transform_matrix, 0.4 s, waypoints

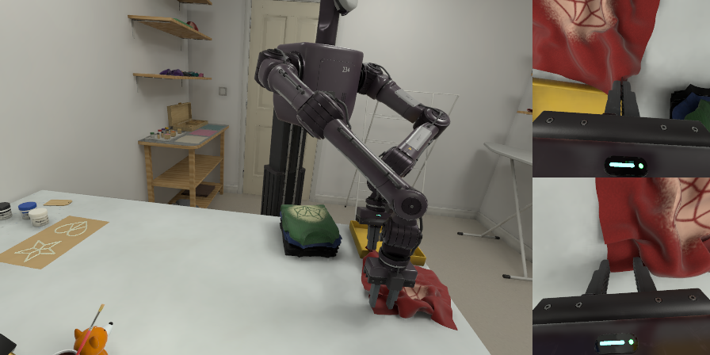R 565 -138 23, 0 0 -100, 56 83 0, 34. L 415 -5 67, 20 -12 -97, -55 -84 -1, 2. Base. Camera 871 -714 548, -80 50 -34, 51 86 7
right matrix: -0.831 0.556 0.004 0.565 0.556 0.831 -0.002 -0.138 -0.004 0.000 -1.000 0.023; gripper: 0.034
left matrix: 0.813 -0.549 0.196 0.415 -0.537 -0.836 -0.117 -0.005 0.228 -0.010 -0.974 0.067; gripper: 0.002
base: 0.000 0.000 0.000

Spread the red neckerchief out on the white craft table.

right matrix: -0.831 0.556 0.005 0.570 0.556 0.831 -0.003 -0.136 -0.005 0.000 -1.000 0.013
left matrix: 0.812 -0.549 0.195 0.415 -0.537 -0.836 -0.118 -0.005 0.228 -0.009 -0.974 0.067; gripper: 0.004
